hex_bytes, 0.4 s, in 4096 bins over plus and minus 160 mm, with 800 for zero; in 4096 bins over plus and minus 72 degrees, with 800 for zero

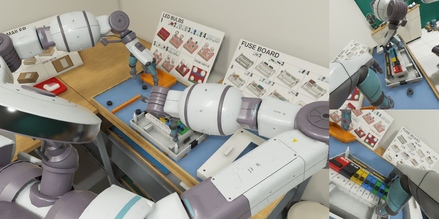R 34 752 750, 2 100 -1, 73 -1 68, 51, tips 21 9 153, 21 105 155, 9 55 79. L -121 653 972, 0 100 0, -85 0 52, 60, tips 22 -2 153, 21 -112 155, 9 -54 92. Camera 824, -4 65 76, 100 6 0

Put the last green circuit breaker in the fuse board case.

8028027E6800800800B368008008008008008008008008008008018008008008006947FE84A8008407A88077ED780966
